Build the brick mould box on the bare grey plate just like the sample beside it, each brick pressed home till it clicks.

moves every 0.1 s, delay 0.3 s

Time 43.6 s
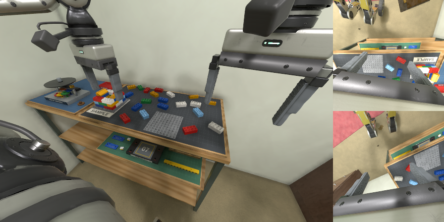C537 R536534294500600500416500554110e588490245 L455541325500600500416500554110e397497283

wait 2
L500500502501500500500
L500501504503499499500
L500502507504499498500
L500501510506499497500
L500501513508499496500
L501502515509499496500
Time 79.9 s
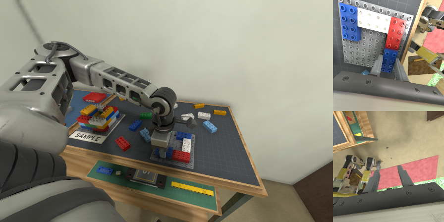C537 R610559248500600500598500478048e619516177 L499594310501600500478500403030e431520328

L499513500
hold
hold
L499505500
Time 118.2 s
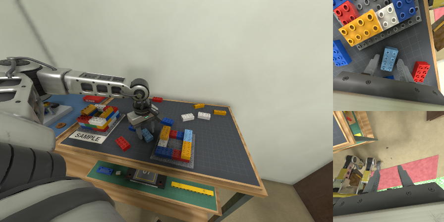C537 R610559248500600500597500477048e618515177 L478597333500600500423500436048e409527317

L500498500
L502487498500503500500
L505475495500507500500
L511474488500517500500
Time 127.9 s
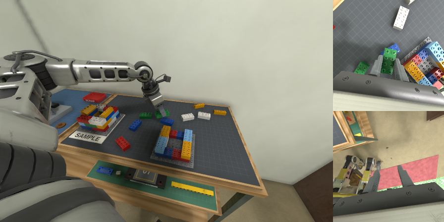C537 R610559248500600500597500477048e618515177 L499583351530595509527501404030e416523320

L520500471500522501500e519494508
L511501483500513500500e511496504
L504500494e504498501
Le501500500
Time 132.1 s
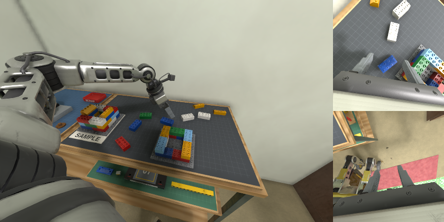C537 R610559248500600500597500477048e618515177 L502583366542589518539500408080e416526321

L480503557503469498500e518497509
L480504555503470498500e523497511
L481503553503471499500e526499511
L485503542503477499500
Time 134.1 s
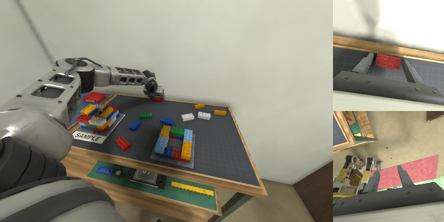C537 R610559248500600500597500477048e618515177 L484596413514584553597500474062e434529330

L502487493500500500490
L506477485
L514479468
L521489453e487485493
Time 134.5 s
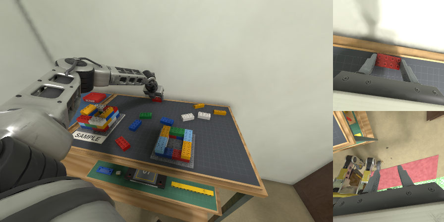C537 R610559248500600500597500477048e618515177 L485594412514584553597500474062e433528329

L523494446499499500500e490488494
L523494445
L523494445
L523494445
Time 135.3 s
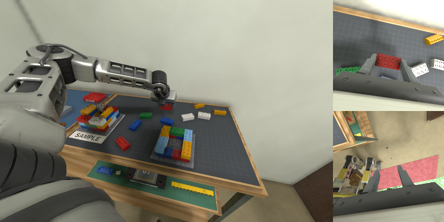C537 R610559248500600500597500477048e618515177 L503584370514584553597500476062e428520326

L524495446
L522495448e536487504
L517497458e532489502
L512498471e523494501
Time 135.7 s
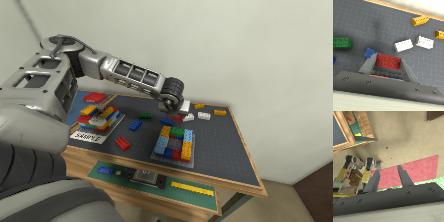C537 R610560248500600500597500477048e618515177 L514582346512584553597500477062e439515329

L506499486e512497500
L502500496
hold
hold
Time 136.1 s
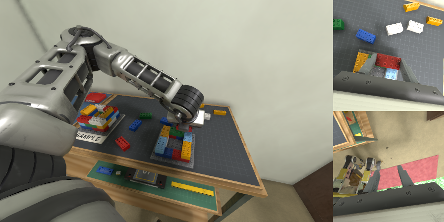C537 R610559248500600500597500477048e618515177 L520581332512584553597500477062e450511329

L501504500
L501508500500499499500
L500509500
L500509500500500500500
L500512500
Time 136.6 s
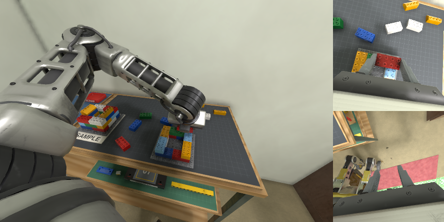C537 R610559248500600500597500477048e618515177 L520582332512584553597500477062e451512330

L499517499
L499518500
hold
hold
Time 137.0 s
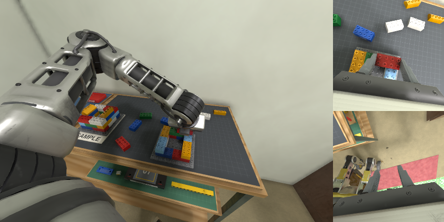C537 R610559248500600500597500477048e618515177 L520585333513583554597500478062e452514331

hold
L499508500
L500502500497500501513
L500500500
hold
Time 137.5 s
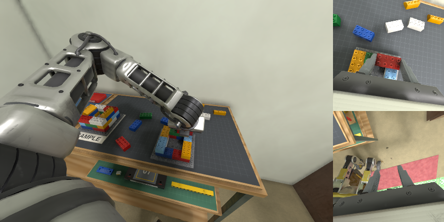C537 R610560248500600500597500477048e618515177 L520585333513582555597500478062e452514331

hold
L500497500
L500486500499500500500e498490496
L500475499497500501473
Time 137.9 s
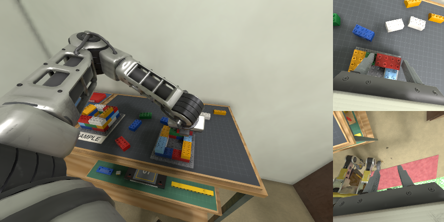C537 R610559248500600500597500477048e618515177 L520585332512584553597500478075e451514330

L499474497487500504500
L498479495477500506500
L498483493472500507500
L499486492471500507500
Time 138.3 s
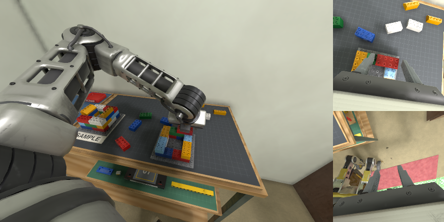C537 R610559248500600500597500477048e618515177 L520578332511586549597500478048e448510329

L500490493476500505500
L499493495484500503500
L499497497492500502500
hold
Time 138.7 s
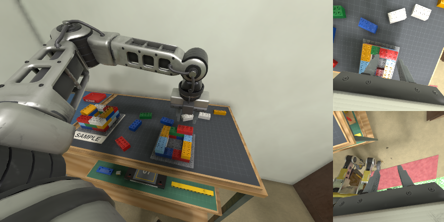C537 R610559248500600500597500477048e618515177 L519570329502599511597500478048e446511329

hold
hold
hold
B500500501
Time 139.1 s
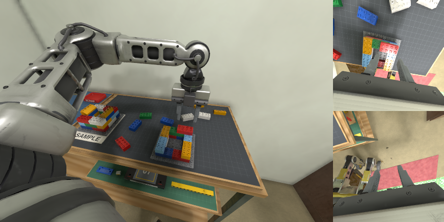C537 R610559248500600500597500477048e618515177 L519569328500600500597500478048e447511329

B500500508
B500500520
L499500501 B500500534
R499500501 B500500547
R499500501500499500500 L499500500 B500500558
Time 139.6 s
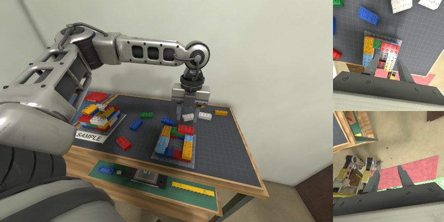C537 R610559248500600500597500477048e618515177 L519569328500600500597500478048e447511329

R500500501 L499500500 B500500566
B500500570
B500500572
B500500571
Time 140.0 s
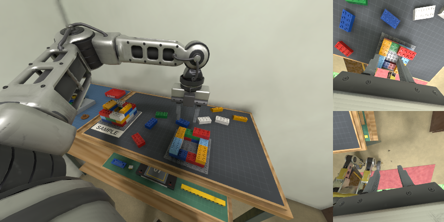C537 R610559248500600500598500478048e618515177 L519569328500600500598500478048e446511329

B500500566
B500500558
R500500500 B500500549
B500500537
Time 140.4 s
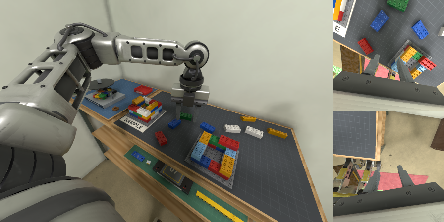C537 R610559248500600500598500478048e618514177 L519569328500600500598500478048e446511329

B500500523
R500500499 L501500500 B500500509
R501500498 L502500499
L501500499
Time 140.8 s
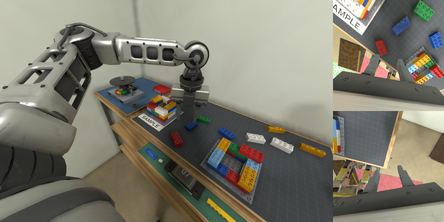C537 R610559248500600500598500478048e618514177 L519569328500600500597500478048e447511329

R500500500 L500500500
hold
hold
hold
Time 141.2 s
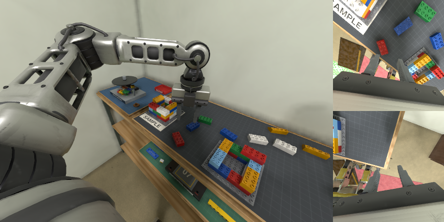C537 R610559248500600500598500478048e618515177 L519569328500600500597500478048e447511329

R502506515500494500500 L506503505500509500500
R505512530500488500500 L512507511500519500500
R507517543500484500500e506490540 L517510517500527500500
R508519550500481500500 L519511519500532500500
R508521554500479500500 L520512520500534500500
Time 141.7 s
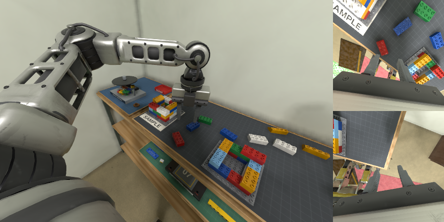C537 R610561252500600500599500484048e619512183 L521570330500600500595500468048e450513330

R508521555501479500500 L521512521500534500500
R508521554501479500500 L521512520500534500500
R509521553501479500500 L521512520501534499500
R509521554501479500500e489510553 L521512520501535499500
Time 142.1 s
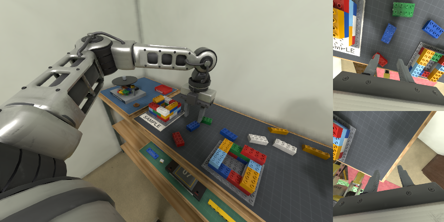C537 R613570274500600499599500513048e620510206 L529575338500600500570500428048e459517331

R508521554501479500500e485514553 L520511520500535500500
R508520554501479499500e481520554 L520511520500534500500
R509519552501480499500e476523552 L521512520501534499500
R507516541501484500500 L521512520501534499500
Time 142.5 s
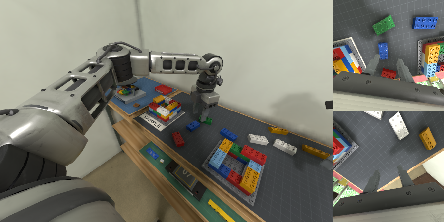C537 R617579298499600499590501544048e615514230 L538580347500600500524500403048e469522331

R505511528501489500500 L519511519500533500500
R503505515501494499500 L515508514500526500500
L511505510501518500500
L506503505501510500500
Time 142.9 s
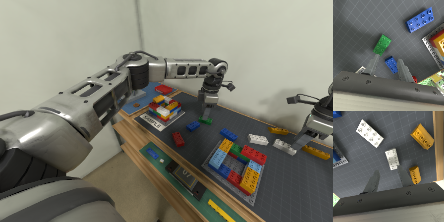C537 R620587317499600499575501566048e605524248 L547586356500600500474500403048e482528328

hold
hold
hold
hold
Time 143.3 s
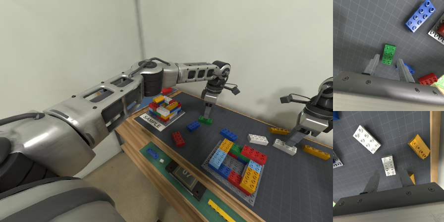C537 R620588320500600500573500568048e604525250 L551588359500600500452500412048e487530326

hold
R501500500
hold
hold
hold
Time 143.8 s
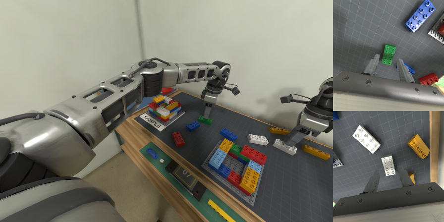C537 R620588320500600500573499568048e604525250 L551588360500600500452500412048e487529326

L499509501
L499518501
L499521501
L500517501
L500511500
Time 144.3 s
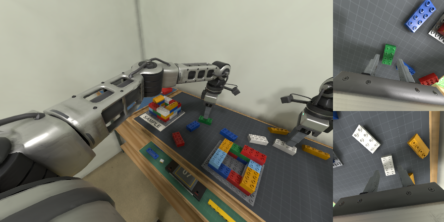C537 R620588320500600500573500568048e604525250 L551590360500600500452500412048e487531327

L500507500
hold
hold
L500500500500500500460
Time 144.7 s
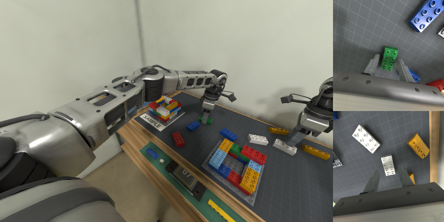C537 R620588320500600500573500568048e604525250 L551597360500600500452500412048e487534327

L500500500500500500460
L500500500500500500460
L500500500500500500490
L500498499500500500490
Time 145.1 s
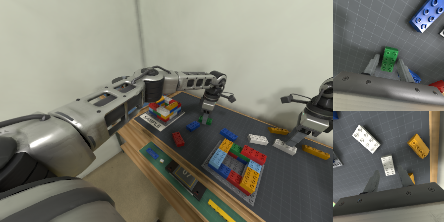C537 R620588320500600500573500568048e604525250 L551597360500600500452500412034e487534327

L500487495500500500490
L500475488500501500500
L500475471500503501500
L500481454501505502500
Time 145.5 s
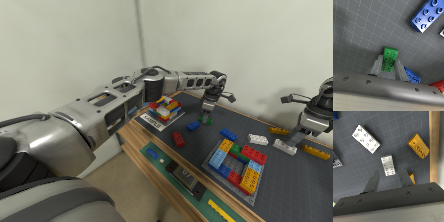C537 R620588320500600500573500568048e604525250 L551597359500600500452500412030e486533327

L499485446501506502500e489481502
L499486445501506502500e494484500
L499489445501506503500e500489498
L500492444501506503500e505490496
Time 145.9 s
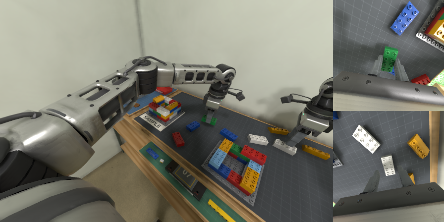C537 R620588320500600500573500568048e604525250 L551587345499600502447501415030e481525328

L500497444501506502500e511491494
L500499444501507502500e513492493
L499501445501507502500
L499503448501506502500
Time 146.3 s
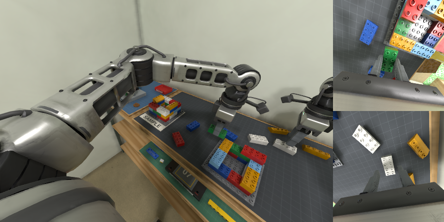C537 R620588320500600500573500568048e604525250 L551582320495600505440501420030e483520327

L500504459500504502500
L500502472500503501500
L500501486
L500500495
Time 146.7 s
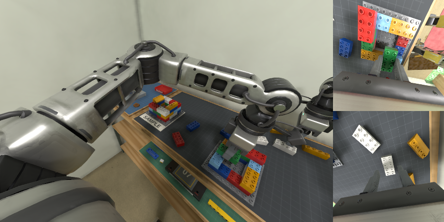C537 R620588320500600500573500568048e604525250 L551583297493599507432501426030e491519323

hold
hold
R500509499 L500506501
R501518499500501501500 L500510501
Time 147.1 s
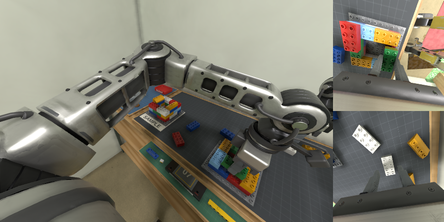C537 R620588320500600500573500568048e604525250 L551583291493599507431500428030e492518322

R501521500 L500508500
R500516500500500500500 L501503499
R499511500 L501503499496500496500
R500507500 L500506500493500492500
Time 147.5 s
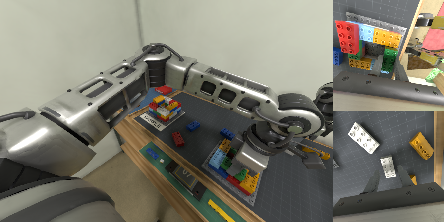C537 R620594319499600500574500568048e604528250 L551586292493599507431500427030e493520322

L499508501494500494500
L500510501
L499515500
L498518500
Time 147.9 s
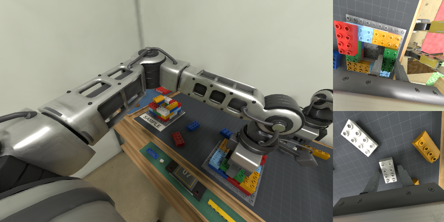C537 R620597319500600500574500568048e604530250 L551589291500600500431500428030e488523325

L498518500
hold
hold
hold
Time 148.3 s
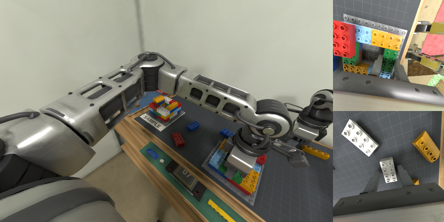C537 R621597320500600500574500568048e604530251 L551591292501600500431501428030e488525326

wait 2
R501501501
R501501502
hold
R501501501
hold
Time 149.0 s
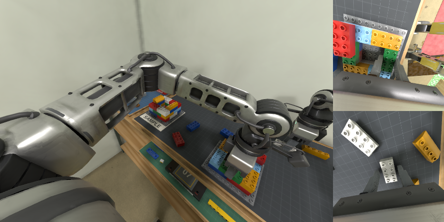C537 R621597320500600500574500568048e604530251 L551591292501600500431501428030e488525326

hold
L499508500
R501501501500500500460 L500502500500500501513
R500500500500500500460 L500500500
R500500500500500500463
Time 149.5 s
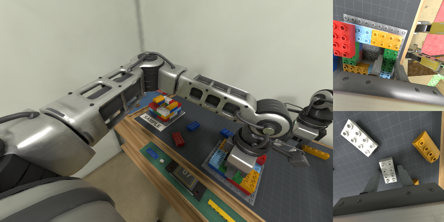C537 R621597320500600500574500568048e604530251 L551591292501600500431501428030e488525326

R500500500
R499498500 L500497500
R495486498 L499486502
R488474494 L495476505500502500500
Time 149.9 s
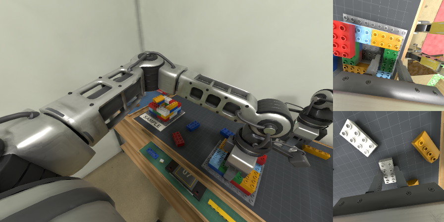C537 R621597320500600500574500568030e604530251 L551591292500600500431500428043e488524325

R474473486500499500500 L483482516498507499500
R462478480 L472494528496511497500
R454481477499499500500e509474477 L465502535495513496500e447506517
R451481475499498501500e505475481 L463504536495514496500
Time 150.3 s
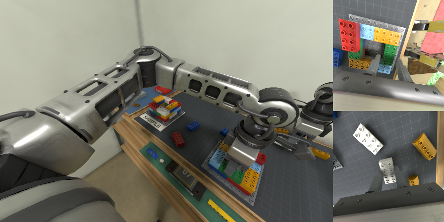C537 R614589317500600501573500568030e607523246 L548584295501600499428500431043e483521327

R449483474500498501500 L462505537495515497500
R449486473 L462506537495515498500
R448491473499499501500 L463506536495515498500
R447497473499498501500 L464505535495514498505
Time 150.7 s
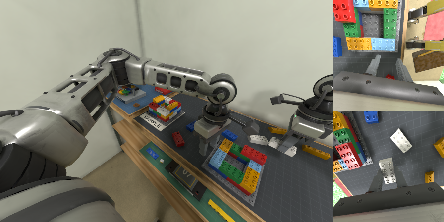C537 R594580306500600501571499570030e610512236 L532585311506599491415500447043e458525333

R447501473 L470504530496511498500
R448503474500498500500e491488506 L479503521497509499500
R458504478e490489508 L489502511
R470504484e492493507 L496501504
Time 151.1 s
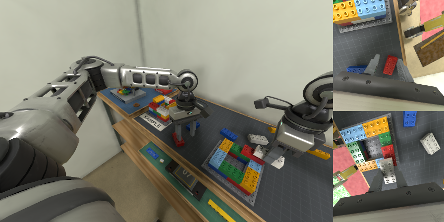C537 R571578293500600501570500571030e609506234 L516587325507598482406501465048e440530332

R483502492
R494500497
R499500500
hold
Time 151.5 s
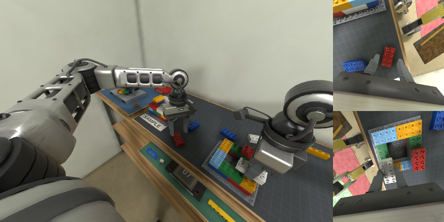C537 R557579286500600501569499572030e606503237 L513587328507598480405500469048e438531331

hold
hold
R501510500499499500500 L500509500
R501518499499499499500 L500518500
R500516499 L500520500
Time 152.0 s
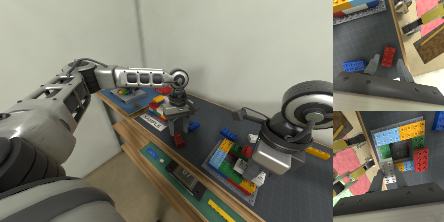C537 R557579286500600501569500572030e606503237 L513587328506598481405500469048e438531331

R500511499 L500516500
R501512499 L500512500
R501517499 L500507500
R501516499 L500504500
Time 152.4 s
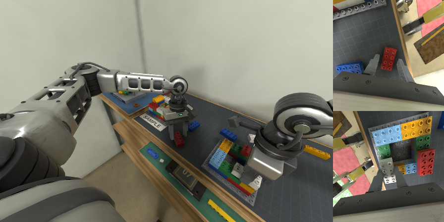C537 R557585286501600500568500573030e606506239 L513595328506598481405500469048e438534331

hold
hold
hold
R500507499
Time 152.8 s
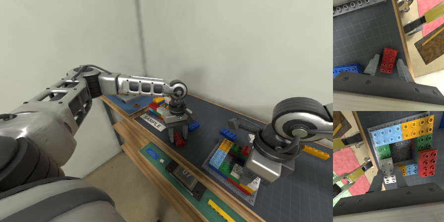C537 R557587286501600500569499573030e606507240 L513597328506598481405500469048e439535332

R500502500499500500513 L501500501500500500460
R500500500 L501499501500500500460
L500499501500500500466
hold
R500497500
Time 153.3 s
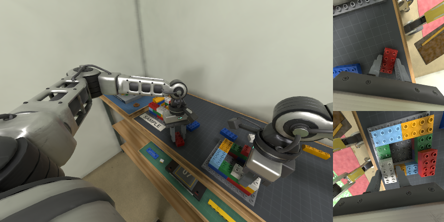C537 R557586286501600500569500573043e606506239 L513597328506598481405500469030e438535331

R501482501500499500500
R505469505500498500505
R520475520500494500500e501494494
R535490535500488500500e502506502 L501498499e501496500
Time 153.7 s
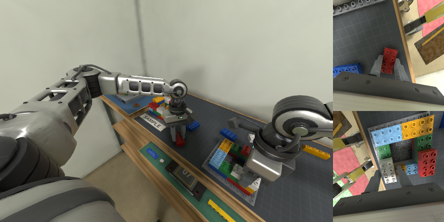C537 R557583286501600500568500573043e606505238 L513597328506598481405500469030e438535331

R543500542500485500500e501515509 L504487496500498500500e503491501
R544504543500485500500e499518514 L510475491500496500500
R544507544500485500500e495519519 L522474478500491500500
R544511544500485500500 L534480467500485500500
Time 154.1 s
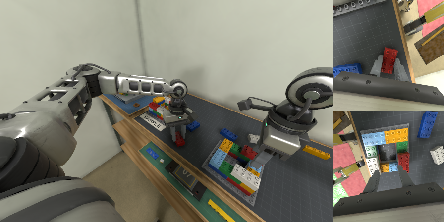C537 R570576299500600500556500583048e606507239 L514594327507598481405500468030e439533331

R543518542501486500500 L539484462500483500500
R540523540501487499500 L540484461500482500500
R531521532501489499500 L540486461500482500500
R521515523501492500500 L538489463499483499500e543487495
